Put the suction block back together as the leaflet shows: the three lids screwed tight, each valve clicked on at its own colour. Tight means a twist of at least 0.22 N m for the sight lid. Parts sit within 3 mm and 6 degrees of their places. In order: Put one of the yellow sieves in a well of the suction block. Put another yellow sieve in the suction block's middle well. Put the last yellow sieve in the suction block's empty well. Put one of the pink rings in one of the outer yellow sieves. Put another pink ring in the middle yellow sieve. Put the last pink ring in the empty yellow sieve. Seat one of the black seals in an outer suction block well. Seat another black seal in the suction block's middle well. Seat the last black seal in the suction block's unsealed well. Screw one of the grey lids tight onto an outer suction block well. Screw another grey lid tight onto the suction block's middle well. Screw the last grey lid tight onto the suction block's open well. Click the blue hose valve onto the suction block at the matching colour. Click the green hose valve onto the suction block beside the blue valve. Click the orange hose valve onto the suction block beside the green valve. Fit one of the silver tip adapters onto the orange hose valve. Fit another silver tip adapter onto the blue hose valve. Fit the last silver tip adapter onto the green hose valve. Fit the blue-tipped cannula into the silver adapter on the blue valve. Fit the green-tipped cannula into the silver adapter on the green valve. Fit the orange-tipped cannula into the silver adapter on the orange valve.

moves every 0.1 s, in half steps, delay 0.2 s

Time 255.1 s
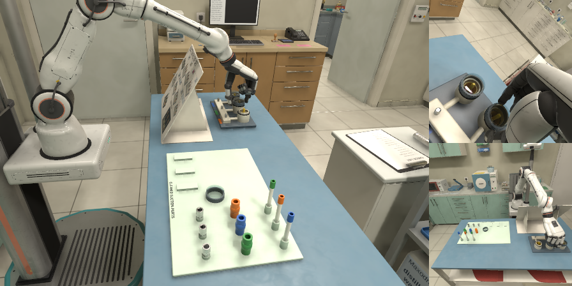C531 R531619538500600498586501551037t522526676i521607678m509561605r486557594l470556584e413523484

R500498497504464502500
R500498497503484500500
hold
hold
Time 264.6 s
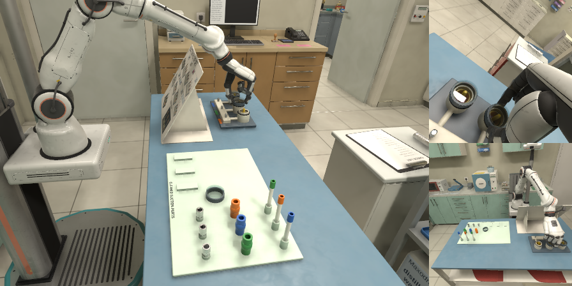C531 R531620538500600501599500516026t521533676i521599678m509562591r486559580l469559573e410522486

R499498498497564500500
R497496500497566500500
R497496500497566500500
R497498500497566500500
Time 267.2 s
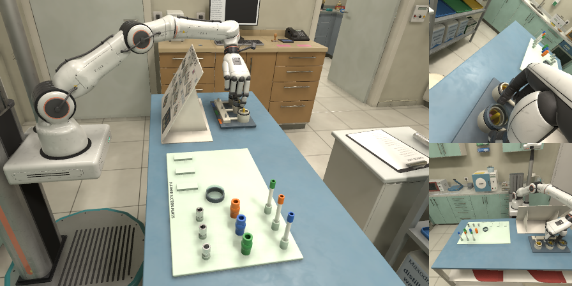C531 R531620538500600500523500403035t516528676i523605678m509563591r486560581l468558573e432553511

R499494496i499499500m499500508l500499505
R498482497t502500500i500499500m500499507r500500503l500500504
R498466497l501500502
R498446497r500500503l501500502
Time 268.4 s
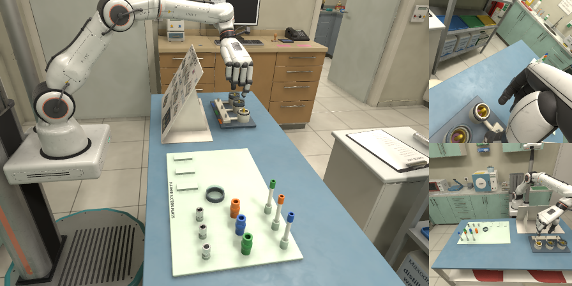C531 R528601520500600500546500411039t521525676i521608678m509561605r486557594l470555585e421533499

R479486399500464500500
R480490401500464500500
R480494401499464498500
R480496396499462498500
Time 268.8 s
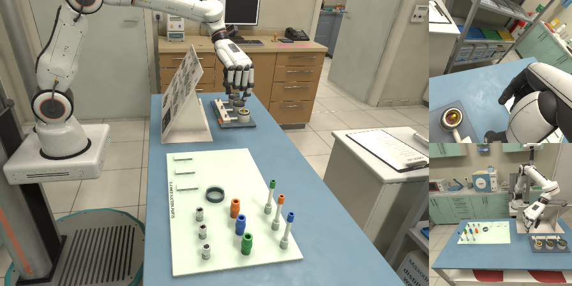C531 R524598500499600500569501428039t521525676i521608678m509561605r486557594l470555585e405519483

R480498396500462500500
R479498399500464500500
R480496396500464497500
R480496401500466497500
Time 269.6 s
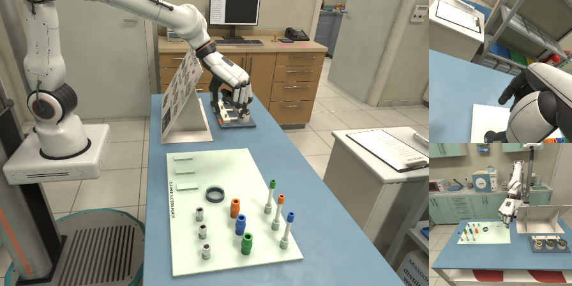C531 R515598458499600500597501475039t521525676i521608678m509561605r486557594l470555585e383511468

R484506420500470500500
R484510423500470500500
R484518423500468500500
R484526420501466502500
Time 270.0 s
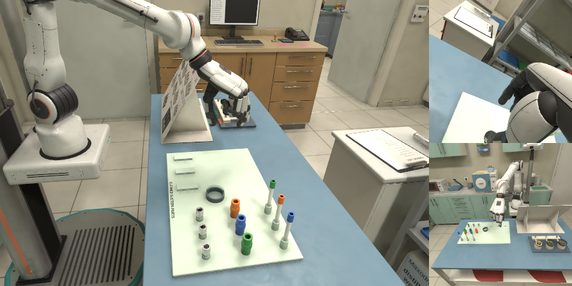C531 R512599441500600500600500498039t521525676i521608678m509561605r486557594l470555585e382511465

R485532415501464502500
R484538416500462500500
R483544418500462500500
R483554421500462500500
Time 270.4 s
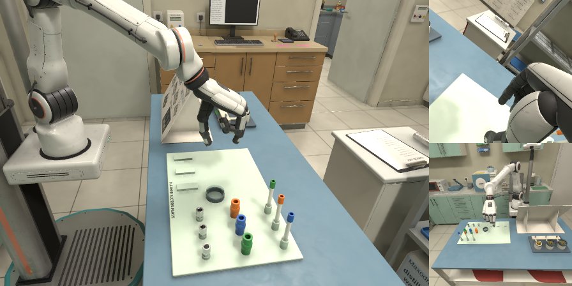C531 R509605423500600500597500524039t521525676i521608678m509561605r486557594l470555585e389513458

R483558426501464502500
R485560432501466502500
R488552442500470500500
R490540458498478501500
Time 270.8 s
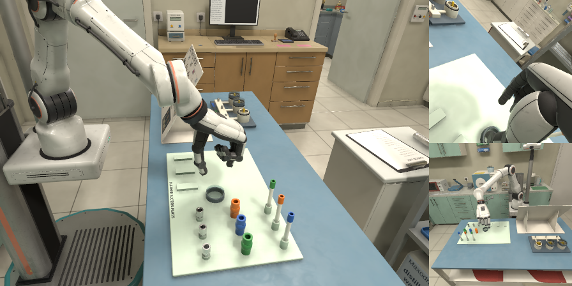C531 R506616407500600500587500550039t521525676i521608678m509561605r486557594l470555585e400518446

R494522475498486501500
R497508490
hold
R497498502
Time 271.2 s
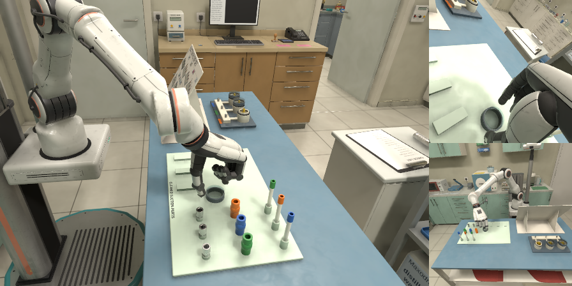C531 R504624398500600500578500563039t521525676i521608678m509561605r486557594l470555585e407525436

hold
R498500501
R502504503
R505512504
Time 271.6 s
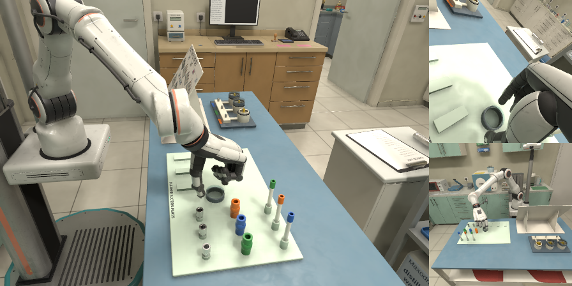C531 R504624398500600500578500562039t521525676i521608678m509561605r486557594l470555585e407525436

R505520504
R504522502
R500518503
R498512501
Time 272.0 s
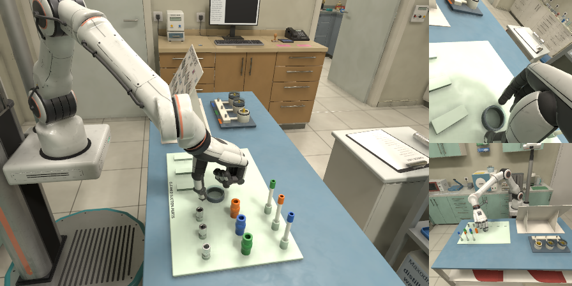C531 R505627399500600500578500562039t521525676i521608678m509561605r486557594l470555585e408526435

hold
hold
Rt500504500i500497500
R498500501500498500500t500505500i500495500
Rt500505500
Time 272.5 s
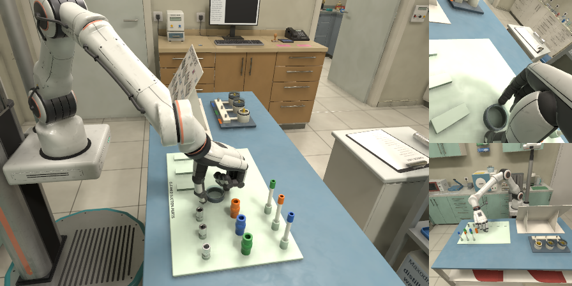C531 R505630399500600500578500562039t521525676i522608678m509561605r486557594l470555585e409527435

R498500501500500500500t500504500i500495500
Rt500504500i500495500
Rt500504500i500495500
Rt500504500i500495500
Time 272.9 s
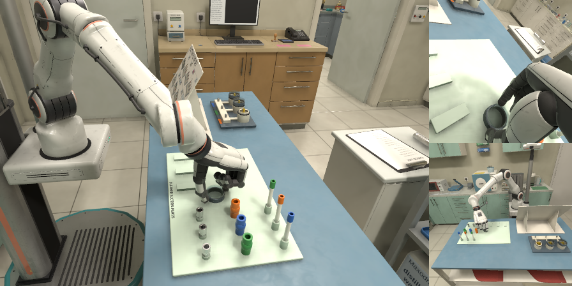C531 R506630399500600500578500563032t521530676i521604678m509561605r486557594l470555585e409527435

Rt500499500i500498500
Rt501505499i501493499m500500499r500500498l500500498
Rt501511498i501487497m500500495r500500496l501500496
Rt502515497i502485496r500500496
Rt501514497i501486497m500500495r500500496l501501496
R498498501t501515497i502486497m500500495r500500496l501501496
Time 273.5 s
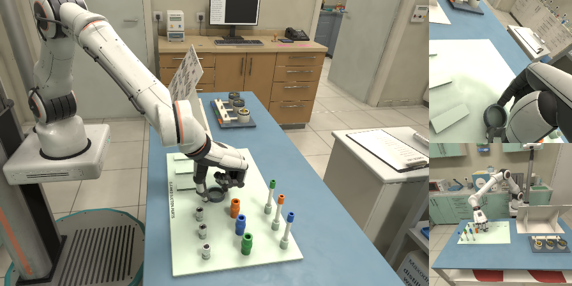C531 R506630399500600500578499563027t521533676i522600678m509561603r486557592l470556583e409527435

R498486501r500500496
R498474501m500500496r500501496l500501497
R498468501m500500496r499501496l500501497
R498470501
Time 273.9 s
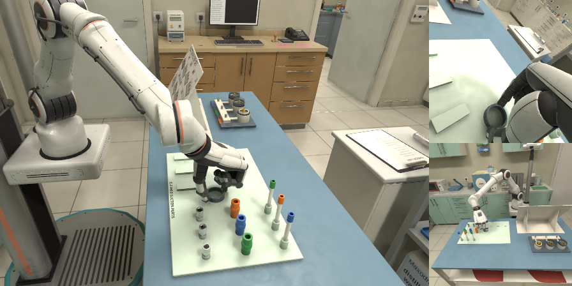C531 R505629399500600500578500563026t521533676i522599678m509562597r486557587l471557578e409527435

R498482501m500500496r499501496l500501497
hold
Rm500501497l500501498
R498498501m500502498r500502498
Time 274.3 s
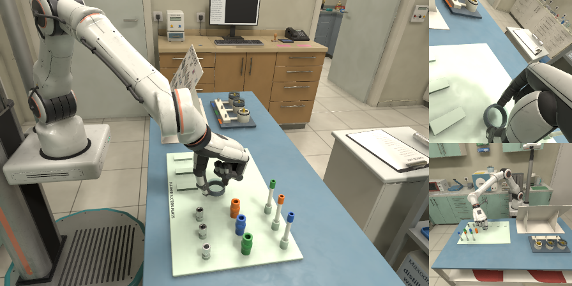C531 R505624399500600500578500563026t521533676i522599678m509562592r486558583l470558575e408526436

hold
hold
R498498504
hold
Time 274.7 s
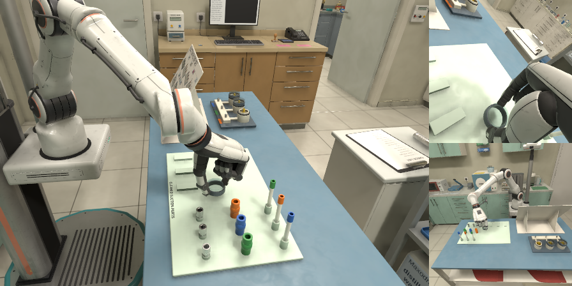C531 R505624399500600500578500563027t521533676i522599678m509563589r486560580l469559573e408526436

hold
R498496504
R501492512500498500500
R503486525500496500500
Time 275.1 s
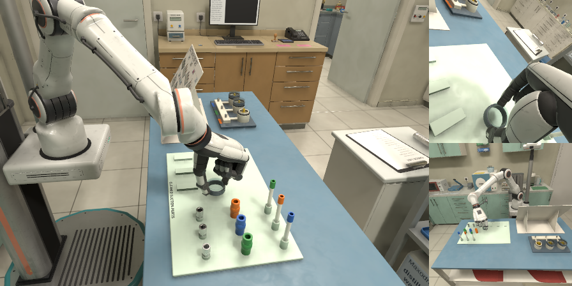C531 R505624399500600500578500563027t521533676i522599678m509564589r486560580l469559573e408526436

R507474544500494500500
R514464564500490500500
R520456582500488500500
R520456586498486501500
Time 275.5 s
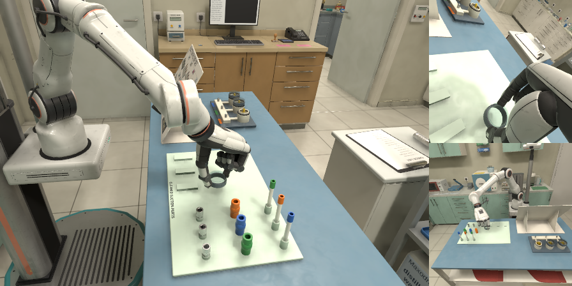C531 R507620406500600500575500566027t521533676i522599678m509564589r486560580l469559573e407524438

R519456592500486500500
R522460595500486500500
R521466598500484500500
R523472600503484500500
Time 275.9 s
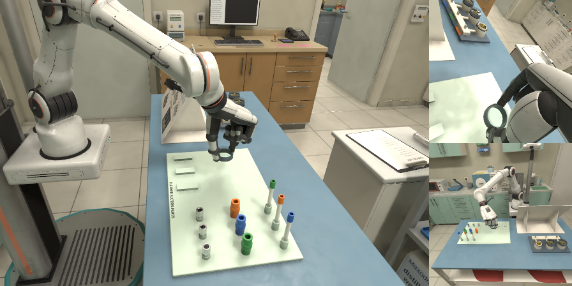C531 R512611425500600499568501573027t521533676i522599678m509564589r486560580l469559573e407521446

R523478600503486500500
R523482600502486499500
R524488601502486499500
R524492601502486499500
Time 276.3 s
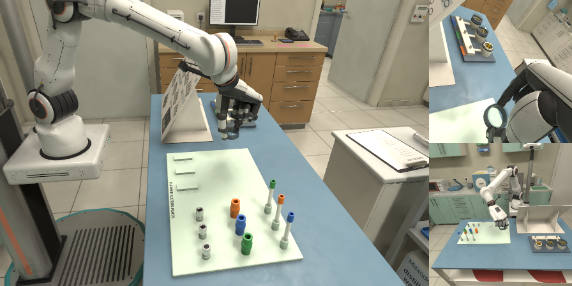C531 R518606447499600499560501580027t521533676i522599678m509564589r486560580l469559573e408520452

R523496600502486499500
R524498601502486499500
R523500600502486499500
R522498602502486499500
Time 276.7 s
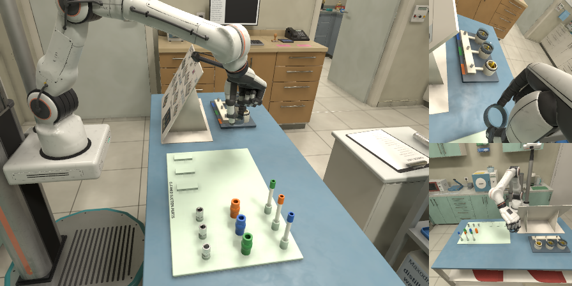C531 R523604469499600499550502586027t521533676i522599678m509564589r486560580l469559573e412521458

R521500601502486499500
R524502601502486499500
R524510598502486499500
R522518595503486498500
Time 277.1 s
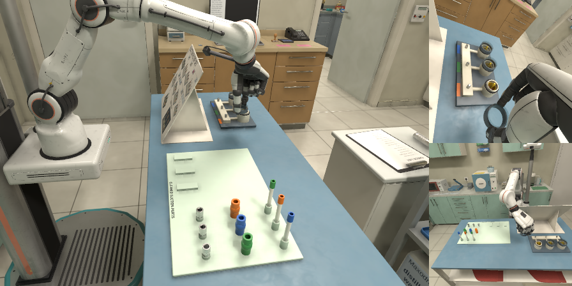C531 R529605491499600498541502591027t521533676i522599678m509564589r486560580l469559573e418525464

R519526588503486498500
R518526573502488499500
R513522552502492499500
R507514530503496498500
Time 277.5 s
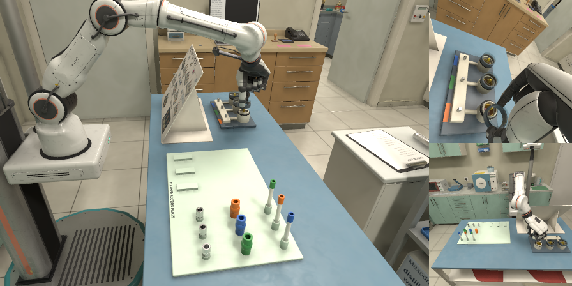C531 R534609511499600498531502595027t521533676i522599678m509564589r486560580l469559573e427531471

R501504512503498498500
hold
hold
hold
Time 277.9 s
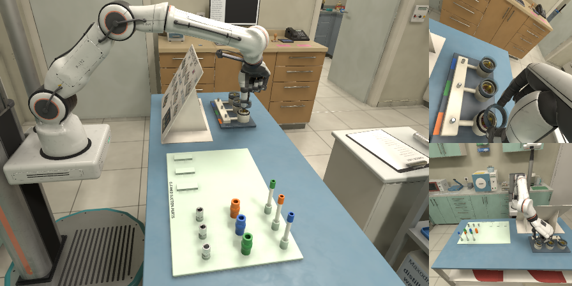C531 R536612517499600499527501596027t521533676i522599678m509564589r486560580l469559573e431535474

hold
hold
R499498496
hold
hold
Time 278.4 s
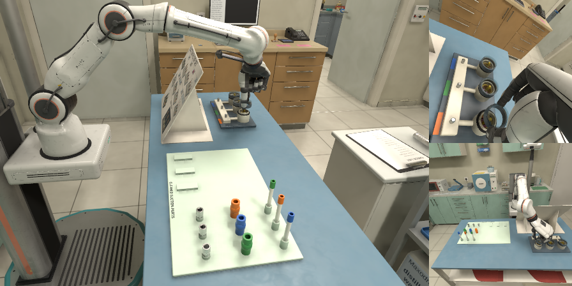C531 R536612517499600499528501596027t521533676i522599678m509564589r486560580l469559573e430535474

hold
R497506500
R494512499
R492514499t502515497r500501499l500501499
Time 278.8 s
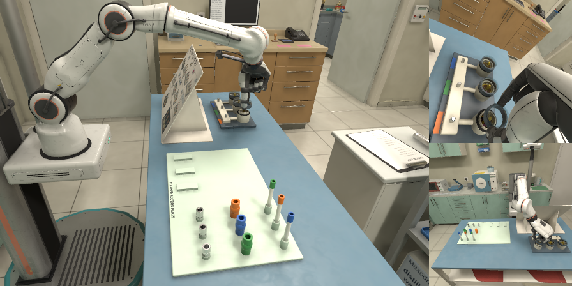C531 R536612517499600499528501596027t521533676i522599678m509564589r486560580l469559573e430535474

R493512497
R496512498
R499510498
R497506500
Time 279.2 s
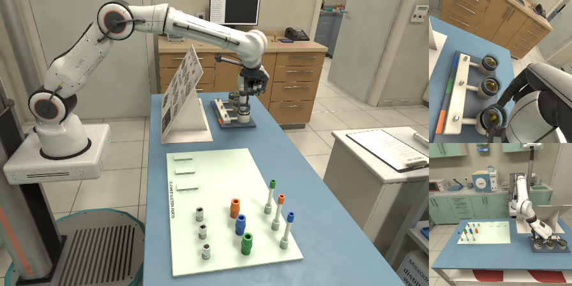C531 R535615516499600499528501596027t522533676i522599678m509564589r486561579l469560572e430534474

R497504500
R497504500
R497504500
hold
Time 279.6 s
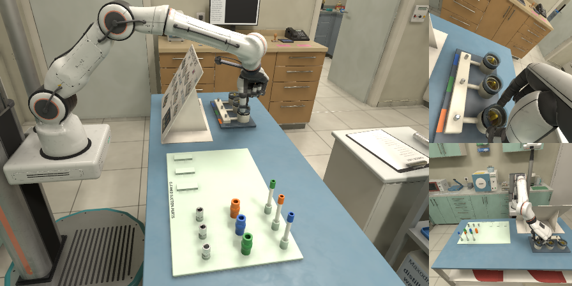C531 R535617517499600499528501596027t522534676i522600678m509564589r486561579l469560572e430534474

hold
R499500498500530500500
R499500498500558500500
R496500498499570498500
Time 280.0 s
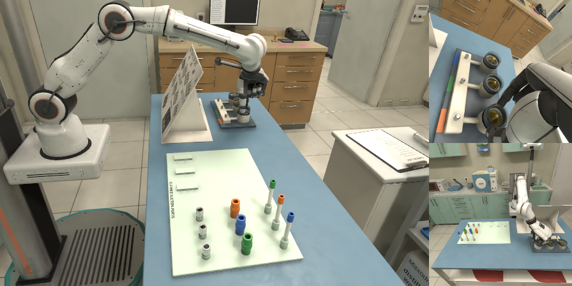C531 R535618517499600500530501595027t522534676i522599678m509564589r486561579l469560572e430535474

R497500500499568498500
R497498500500562497500
R496500498498556497500
R497500500498552497500
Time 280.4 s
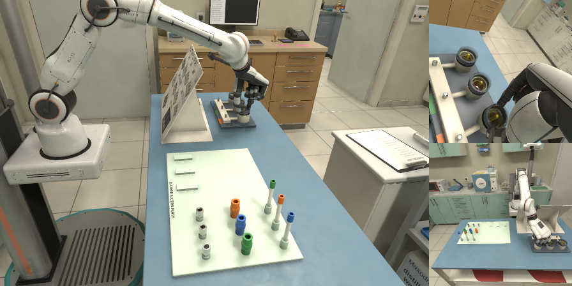C531 R535618517498600501572501569027t521533676i522599678m509564589r486561579l469560572e419526475

R497498500499548498500
R497500500499544498500
R497500500497544500500
R497498500497544500500
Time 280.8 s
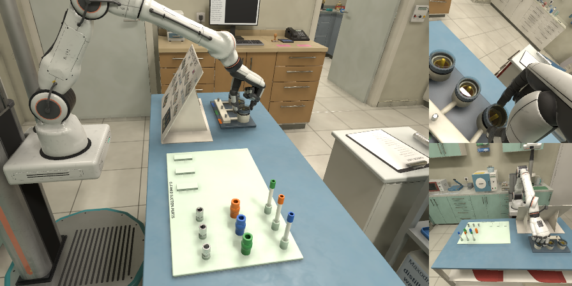C531 R535618516498600502593501538027t521534676i522600678m509564589r486561579l469560572e412521477

R497498500497544500500
R498498501497544500500
R498500501497548500500
R497498500497554500500
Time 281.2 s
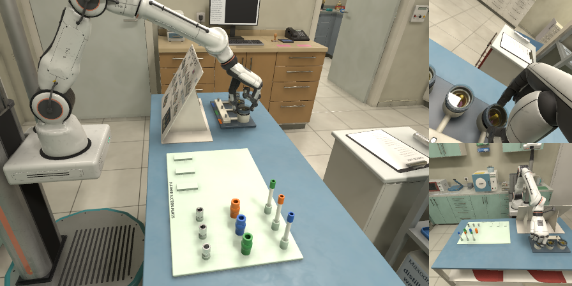C531 R535618516499600502600501506027t521534676i522600678m509564589r486561579l469560572e409520480

R500498500496562498500
R500498500496566498500
R500498500497568500500
R500498500497570500500
